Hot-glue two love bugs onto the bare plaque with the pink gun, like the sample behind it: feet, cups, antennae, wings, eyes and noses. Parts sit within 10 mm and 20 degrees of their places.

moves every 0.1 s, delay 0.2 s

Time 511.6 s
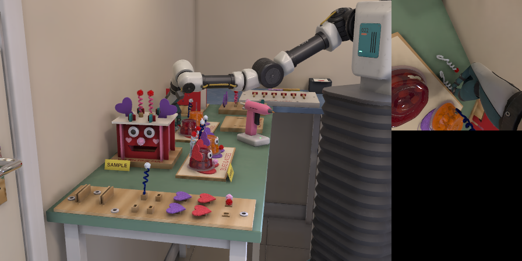C516 R481604647535586538406531515000t515540624i518552626m506543568r490541561l478540555e566553634

hold
hold
hold
hold
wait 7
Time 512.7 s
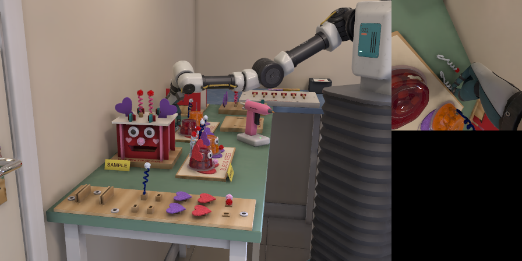C516 R481604647534586538406531515000t515540624i518552626m506543568r490541561l478540555e566553634

hold
hold
R502499499
hold
hold
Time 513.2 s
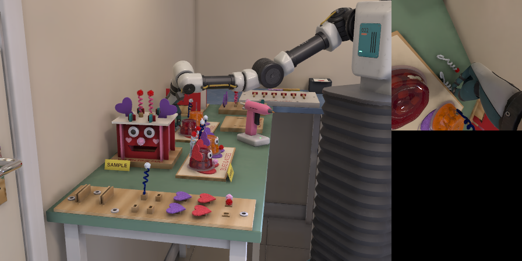C516 R481604647534586538406531515000t515540624i518552626m506543568r490541561l478540555e566553634

R501499500
hold
Ri500495498
R502499500t500504499
